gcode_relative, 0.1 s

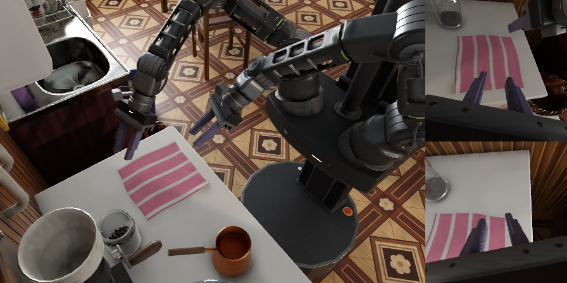R 665 -273 941, 59 16 -79, 26 -97 0, 36. L 478 -167 980, 67 -22 -71, -32 -95 -1, 36. Camera 785 322 1659, -38 -51 -77, -80 60 0

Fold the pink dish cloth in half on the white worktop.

T2 G91 G1 X-0.5 Y-20.2 Z-7.5 A0.0 B0.3 C0.8 S36.0
